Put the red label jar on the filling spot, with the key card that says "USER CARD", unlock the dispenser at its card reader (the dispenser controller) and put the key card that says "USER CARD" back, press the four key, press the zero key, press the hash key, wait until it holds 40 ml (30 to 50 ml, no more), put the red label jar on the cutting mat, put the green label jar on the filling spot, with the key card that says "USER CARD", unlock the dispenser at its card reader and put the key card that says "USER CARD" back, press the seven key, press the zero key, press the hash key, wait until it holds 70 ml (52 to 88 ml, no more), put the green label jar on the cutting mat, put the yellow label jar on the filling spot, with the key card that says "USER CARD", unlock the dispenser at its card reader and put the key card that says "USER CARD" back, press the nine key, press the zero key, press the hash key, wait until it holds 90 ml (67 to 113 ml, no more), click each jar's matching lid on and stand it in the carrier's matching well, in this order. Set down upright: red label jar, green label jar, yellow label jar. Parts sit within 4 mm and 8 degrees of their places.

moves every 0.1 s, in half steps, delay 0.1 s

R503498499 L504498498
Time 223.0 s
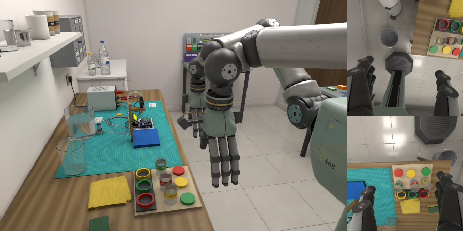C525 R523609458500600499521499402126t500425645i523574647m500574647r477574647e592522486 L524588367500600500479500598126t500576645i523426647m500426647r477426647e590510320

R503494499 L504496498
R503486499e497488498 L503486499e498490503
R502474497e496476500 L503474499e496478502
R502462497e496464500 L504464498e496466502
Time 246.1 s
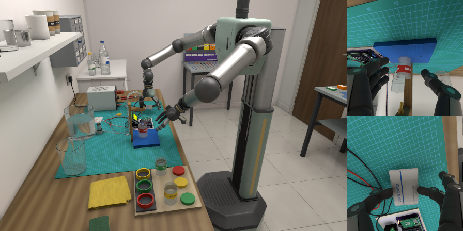C525 R458667642500600500600500493046t500467630i523577645m500531632r477577645e513564681 L482656542430571506491500400069t500544645i523458646m500457647r477457646e534573460

R513504602500490500500
R513504598500492500500
R512506590502492501500
R511508573502492501500
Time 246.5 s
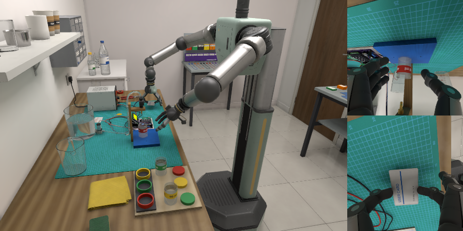C525 R460669663500600499600500500046t500467630i523577645m500531632r477577645e520561689 L482656542430571506491500400069t500544645i523458646m500457647r477457646e534573460

R508514553
R504526525500498500500
R503536506
R501530498
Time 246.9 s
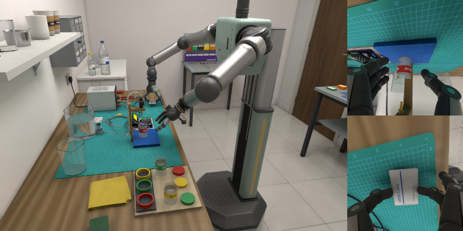C525 R461673675500600500600500504046t500467630i523577645m500531632r477577645e523561692 L482656542430571506491500400069t500544645i523458646m500457647r477457646e534573460

R503518499t500505498m500491497
R505516499t500502499m500497499
Rt500500501m500500501
Rt500499501m500501501
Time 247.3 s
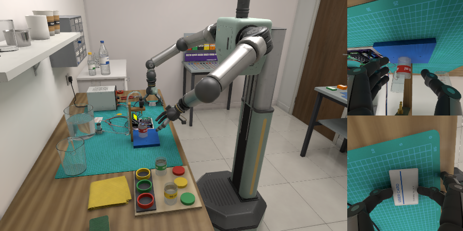C525 R461676675502600499600498504046t500467630i523579644m500531632r477580643e520563689 L482656542430571506491500400069t500544645i523458646m500457647r477457646e534573460

Rt500499502m500501502
Rt500498503m500502503
Rt500498503i500499500m500502503r500499501
hold
Ri500499501r500498501
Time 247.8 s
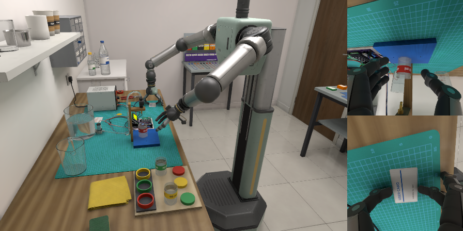C525 R461676675503600499600497504051t500465633i523580643m500534636r477580643e520564688 L482656542430571506491500400069t500544645i523458646m500457647r477457646e534573460

Rr500498502
Rr500497502
hold
Ri500497501r500496502
R507508500t500499502m500501502
R505498499t500495506i500504498m500505506r500502499
R505484496t500491511i500511495m500509511r500510496
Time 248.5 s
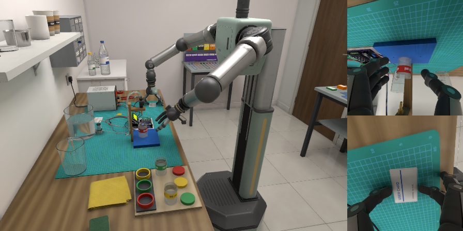C525 R461676675503600499600497504053t500464635i523579644m500534637r477579644e520563688 L482656542430571506491500400069t500544645i523458646m500457647r477457646e534573460

R505462487t500488509i500515491m500511508r500513493
R504444470501498505500t500488507i500514491m500509505r500517489
R504450438501496503500t500494502i500512491r500512490e494478503
R507468407500496500500i500509493r500511491
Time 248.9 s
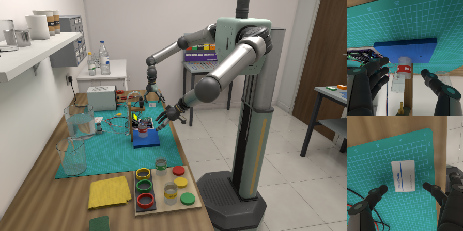C525 R461668671500600500600500505078t500451645i523595636m500547647r477594637e523560692 L482656543430571506491500400069t500544645i523458646m500457647r477457646e534573460

R507478391500494500500i500506495
R508484387500494500500r500506494
R508484389500496500500r500504497
R509484388500494500500
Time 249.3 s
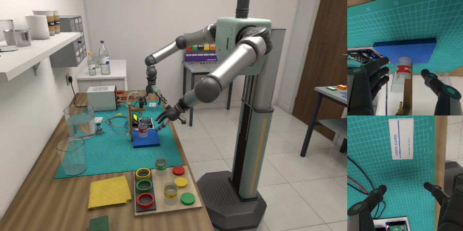C525 R463664648500600500600500509080t500450645i523602630m500548647r477600631e518560689 L482656542430571506491500400069t500544645i523458646m500457647r477457646e534573460

R508484389500494500500
R508484387500494500500r500501499
R508486387e451502437
R509490385498496499500e446492430
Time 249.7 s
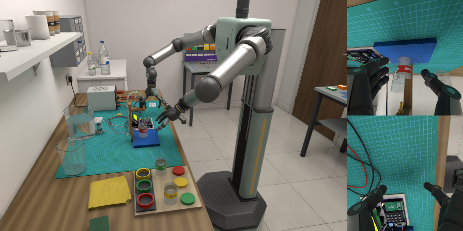C525 R465661624500600500599500513080t500451645i523602630m500548647r477603629e511563679 L482656542430571506491500400069t500544645i523458646m500457647r477457646e534573460

R509494388e446488422
R510498390e454496420
R508498398e463504421
R507500412e467496425
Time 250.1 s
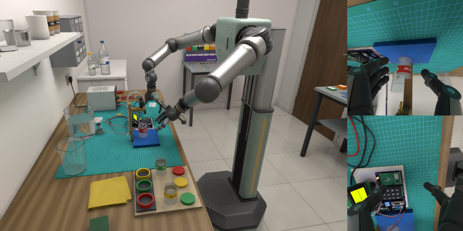C525 R467660598500600500599500514080t500451645i523602630m500548647r477603629e498562659 L482656542430571506491500400069t500544645i523458646m500457647r477457646e534573460

R507500437e476492442
R504500461
R503500483
hold
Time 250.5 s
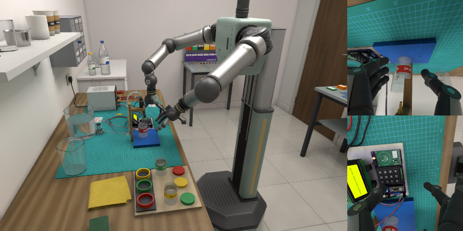C525 R467660588500600500599500515080t500451645i523602630m500548647r477603629e495561651 L482656542430571506491500400069t500544645i523458646m500457647r477457646e534573460

hold
hold
R503506502500498500500
R502516504
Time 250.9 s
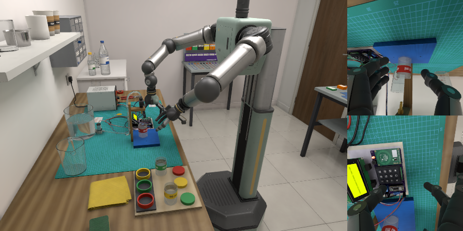C525 R467660588500600500599500515080t500451645i523602630m500548647r477603629e495561651 L482656542430571506491500400069t500544645i523458646m500457647r477457646e534573460

R502524504
R502528504
R502524504
R502518501
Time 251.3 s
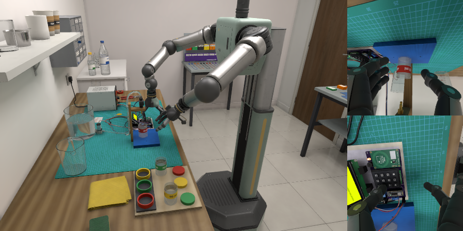C525 R468666589500600500599500515080t500451645i523602630m500548647r477603629e496563650 L482656542430571506491500400069t500544645i523458646m500457647r477457646e534573460

hold
hold
R502492501
R503482502
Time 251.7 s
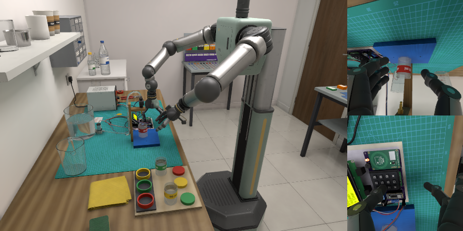C525 R468667589500600500599500515079t500451645i523602630m500548647r477603629e496564650 L482656542430571506491500400069t500544645i523458646m500457647r477457646e534573460

R514480508
R523486516
R530496520
R530504520
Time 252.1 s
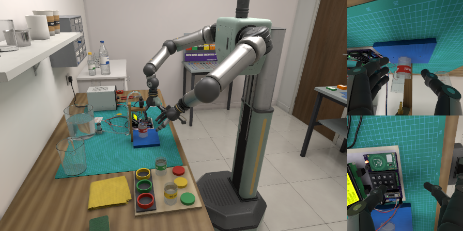C525 R470664591500600500599500515080t500451645i523602629m500548647r477603629e497563653 L482656542430571506491500400069t500544645i523458646m500457647r477457646e534573460

R520514514
R507518504
R502514501
hold
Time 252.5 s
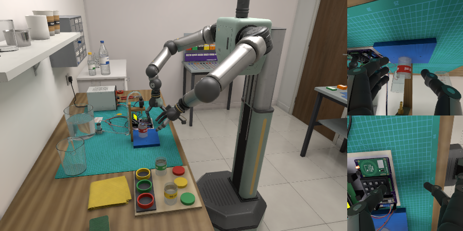C525 R473667594500600500599500515079t500451645i523602629m500548647r477603629e498565656 L482656542430571506491500400069t500544645i523458646m500457647r477457646e534573460

R503494499
R502486501
R501482505
R501482510
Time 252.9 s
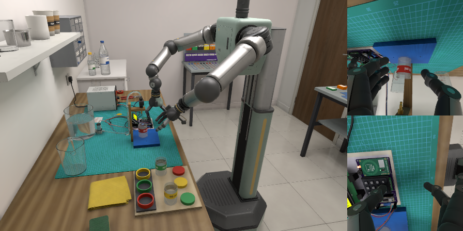C525 R473666594500600500599500515080t500451645i523602629m500548647r477603629e498564657 L482656542430571506491500400069t500544645i523458646m500457647r477457646e534573460

R501486514
R498494515
R498498511
hold
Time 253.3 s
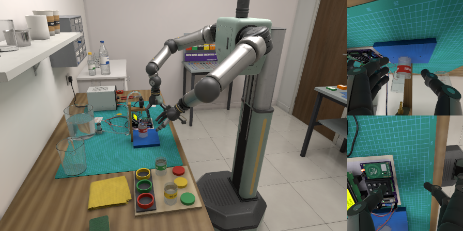C525 R473664597500600500599500515080t500451645i523602629m500548647r477603629e499562659 L482656542430571506491500400069t500544645i523458646m500457647r477457646e534573460

R502498501
hold
R503500499
R503506499
R503512499
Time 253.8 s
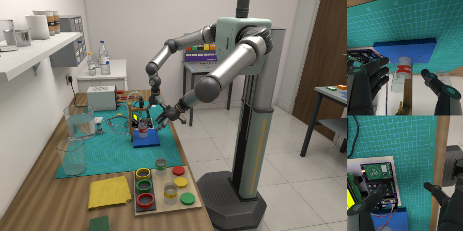C525 R473665597500600500599500515080t500451645i523602629m500548647r477603629e499563659 L482656542430571506491500400069t500544645i523458646m500457647r477457646e534573460

R503516499502498501500
R502516501
R502508501500500500500
R503500499
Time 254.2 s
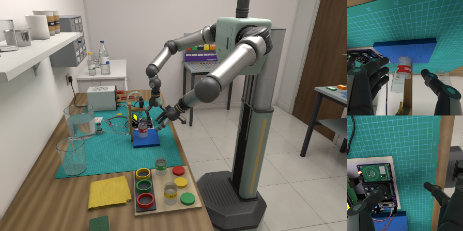C525 R473667597500600500599500516080t500451645i523602629m500548647r477603629e499564658 L482656542430571506491500400069t500544645i523458646m500457647r477457646e534573460

R503490499
R502476501
R496458507
R487450515
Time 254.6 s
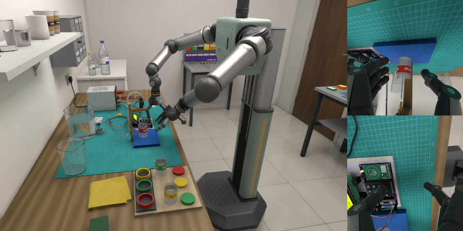C525 R473664597500600500599500516080t500450645i523602629m500548647r477603629e499563659 L482656542430571506491500400069t500544645i523458646m500457647r477457646e534573460

R469464533
R454486556
R443500575
R445504588t500501500m500499500
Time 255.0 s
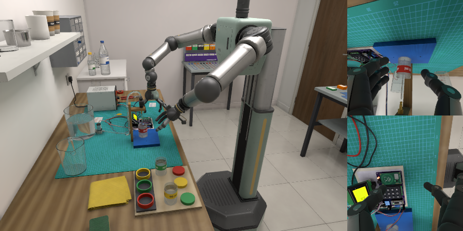C525 R465658606500600500599500516080t500450645i523602629m500548647r477603629e499558664 L482656542430571506491500400069t500544645i523458646m500457647r477457646e534573460

R461508600500502500500t500505499m500495499
R477510607502504501500t500508494m500492494e526488547
R499512610502506501500t500511490m500490490e530488552
R509512609499506502500t500506498m500495499r500499501
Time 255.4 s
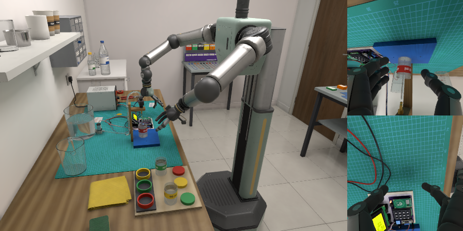C525 R457661631500600500599500513064t500458640i523602629m500539642r477603629e505555675 L482656542430571506491500400069t500544645i523458646m500457647r477457646e534573460

R513514609499506502500t500505500i500496503m500491498r500496504
R515514610500506500500t500501498i500501500m500499497r500499500
R514514607500506500500t500502497i500501499m500500499r500501499
R514514607502506501500t500502500i500499501m500497499r500499501
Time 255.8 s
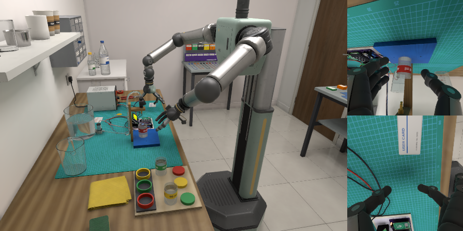C525 R459665655500600500600500509055t500463638i523601630m500535639r477601630e514554687 L482656542430571506491500400069t500544645i523458646m500457647r477457646e534573460

R513512598502506501500t500499497i500501499m500501497r500502499
R512508583t500499500m500499499
R509506561500504500500t500503499i500497502m500495498r500498501
R506502538t500499498i500501499m500502500r500501499
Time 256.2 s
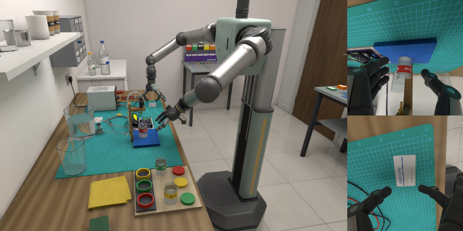C525 R461667673500600500600500505053t500463637i523601630m500534638r477601631e520554692 L482656543430571506491500400069t500544645i523458646m500457647r477457646e534573460

R503500515t500502500i500500501m500498499r500501499
Rt500498498i500503498m500504498r500504496
hold
Rm500503499r500504496
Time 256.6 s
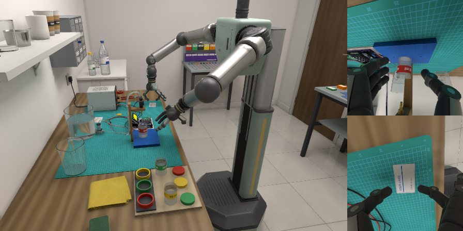C525 R461668675500600500600500505052t500464635i523603629m500534636r477599632e521554693 L482656542430571506491500400069t500544645i523458646m500457647r477457646e534573459

Rr500504496
Rr500504496
L498500499
L491504499
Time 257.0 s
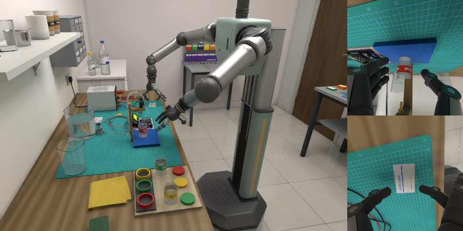C525 R461668675500600500600500505055t500463634i523603629m500536636r477599632e521554693 L482656542430571506491500400069t500544645i523458646m500457647r477457646e534574460

L476508502
Rr500504496 L458512506
L448514507
L447514504e490508522
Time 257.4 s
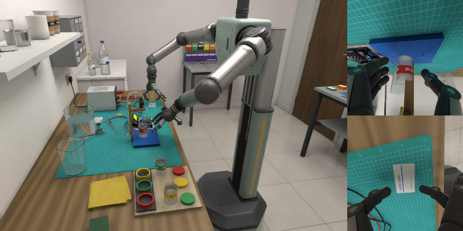C525 R461668675500600500600500505055t500462634i523603629m500536636r477599633e521554693 L475658543430571506491500400069t500544645i523458646m500457647r477457646e534576461

Rr500504496 L447512504
L450510503
L460508502t500496500i500504500m500504500r500504500
Rr500504496 L471504502t500493500i500507500m500507500r500507500
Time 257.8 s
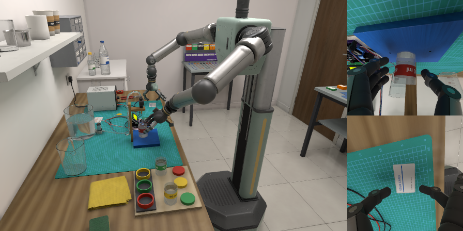C525 R461668675500600500600500505056t500462634i523603629m500536636r477598633e521554693 L463661544430571506491500400069t500544645i523458646m500457647r477457646e532577466

R503496499 L486500501t500490500i500510500m500510500r500510500
L497500501t500488500i500511500m500511500r500511500
L501498498t500492500i500507500m500507500r500507500
Rr500504496 Lt500497499i500501500m500501500r500501500
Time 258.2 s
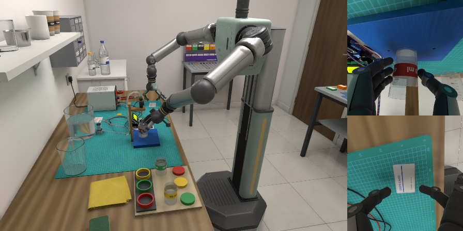C525 R461668675500600500600500505056t500462634i523603629m500536636r477598633e521554693 L460662545430571506491500400049t500534645i523468646m500467647r477468646e531578468

Lt500494498i500502499m500503499r500502499
L502494497t500490497i500503499m500506498r500504499
Rr500507494 L503484490t500491498
L508480474t500490499i500504500m500509499r500505500
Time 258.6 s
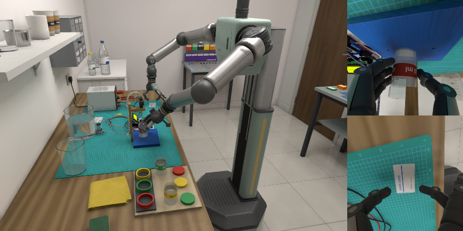C525 R461668675500600500600500505056t500462634i523603629m500536636r477598633e521554693 L460661544430571506491500400047t500532644i523471646m500467646r477469646e531578467

Rr500504496 L516486452
L521494427i500503500m500510499r500506499e524472447
L522496406502498501500t500490498i500503500e532464437
Rr500504497 L513498397502494501500e538468439
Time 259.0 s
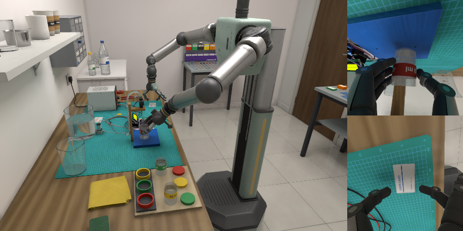C525 R461668675500600500600500505056t500462634i523603629m500536636r477599632e521554693 L464659530430571506492500400046t500532645i523473646m500468647r477470646e537572455

Rr500504496 L499502393500490500500e538476450
L484504396500488500500e532480461
Rr500501499 L472504396499486502500e526484471
L469504401499486502500e519488479
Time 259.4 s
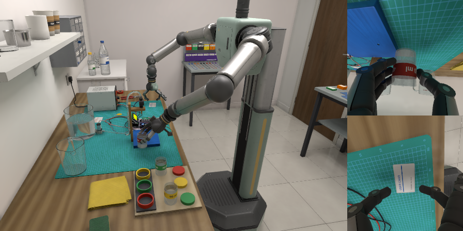C525 R461668675500600500600500505056t500462634i523603629m500536636r477603629e521554693 L462660510429571501499500400046t500532645i523473646m500468647r477470646e543568448

L473502415500486500500
L481510436500488500500
L490524464
L496530484500498500500
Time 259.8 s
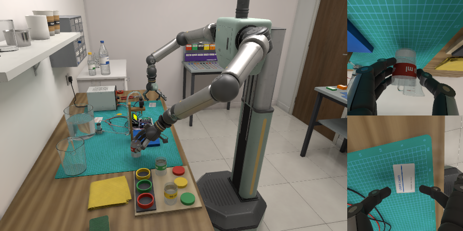C525 R461668675500600500600500505056t500462634i523603629m500536636r477603629e521554693 L457663493429570494508500400046t500532645i523473646m500468647r477470646e547567444

L500526496
L503516499t500495499i500501500m500505500r500503500
L503506499t500501500i500501500m500501500r500501500
Li500499500m500499500r500499500
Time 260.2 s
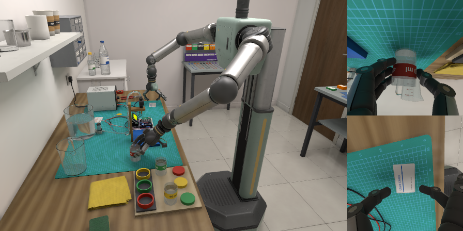C525 R461668675500600500600500505056t500462634i523603629m500536636r477603629e521554693 L456666493429570494508500400047t500532645i523473646m500467647r477469646e546569445

hold
Lt500501500i500498500m500499500r500499500
Li500498500m500499500r500499500
Lt500504500i500496500m500496500r500496500
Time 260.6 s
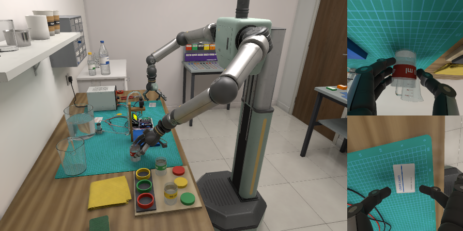C525 R461668675500600500600500505056t500462634i523603629m500536636r477603629e521554693 L456667493429571494508500400050t500534645i523471646m500466647r477468646e546569445

hold
Li500496500m500498500
Li500496500r500499500
Lm500502500
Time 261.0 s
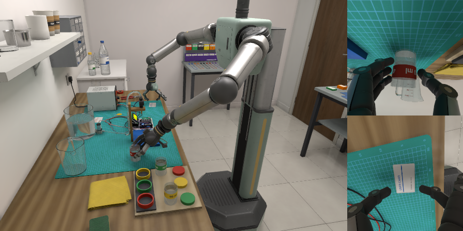C525 R461668675500600500600500505056t500462634i523603629m500536636r477603629e521554693 L457667493429571494508500400056t500537645i523467646m500463647r477465646e546569445

hold
Li500498500
hold
hold
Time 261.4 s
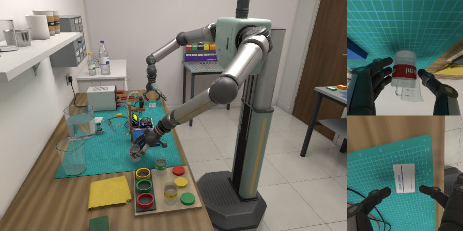C525 R461668675500600500600500505056t500462634i523603629m500536636r477603629e521554693 L456667493429571494508500400055t500537645i523465646m500464647r477465646e546569445

L507490500t500503500i500496500m500497499r500497500
L512476500t500507500i500493500m500493499r500493500
L522456499t500507500i500493500m500493500r500493500
L531438499t500501500i500500501m500499500r500499500e518468473
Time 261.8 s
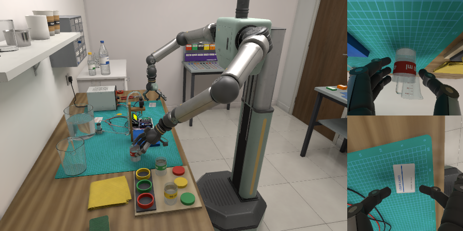C525 R461668675500600500600500505056t500462634i523603629m500536636r477603629e521554693 L459662493430571494508500400064t500541645i523459646m500459646r477460646e548566443

L536428493500498500500t500502500i500499500m500499500r500498500e525462468
L541432485500496500500e532464468
L547454471500494500500
L555478458500492500500i500499500m500499500
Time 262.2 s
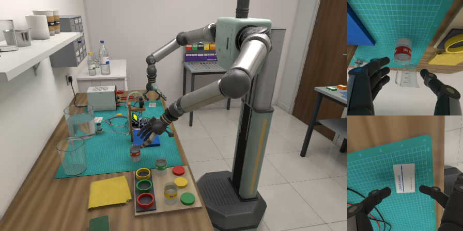C525 R461668675500600500600500505056t500462634i523603629m500536636r477603629e521554693 L466650491430571493510500401066t500543645i523459646m500459646r477459646e553560437

L565494443500488500500t500501500
L574498436500488500500
L578500432499488502500
L580500433499488502500
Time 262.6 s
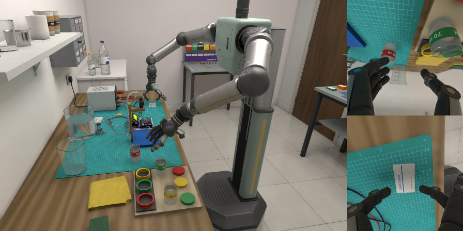C525 R461668675500600500600500505056t500462634i523603629m500536636r477603629e521554693 L480648479431571487519500402067t500543645i523458647m500458646r477458646e566556430

L571500442500490500500
L560500449500492500500
L541500466
L525500480
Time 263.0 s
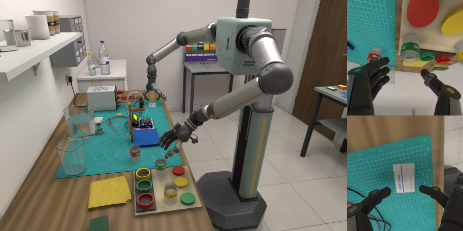C525 R461667675500600500600500505056t500462634i523603629m500536636r477603629e521554692 L495648467431571482525500403067t500543645i523458647m500458646r477458646e582552426

L512498491
L505498496
hold
hold
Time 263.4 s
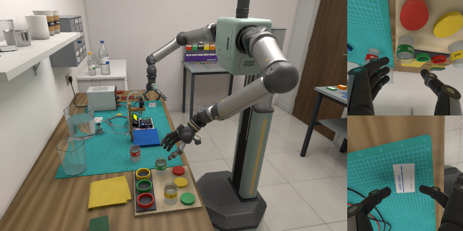C525 R461668675500600500600500505056t500462634i523603629m500536636r477603629e520554692 L497648465431571482525500403067t500543645i523458647m500458646r477458646e586551425

R502506501
R503518502 L502500501
R503532502502502501500 L497508501
R502538504 L493518500
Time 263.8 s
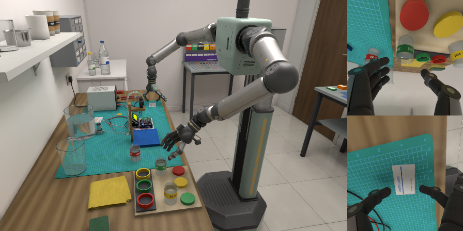C525 R461670675500600500600500505056t500462634i523603629m500536636r477603629e520555692 L497648465431571482525500403067t500543645i523458647m500458646r477458646e585551425

R502534501 L487532499
R502524504 L482544499e459522511
R502518501 L480550498500498500500
R504516500t500502498m500498498 L481548496t500498500i500502500m500502500r500502500
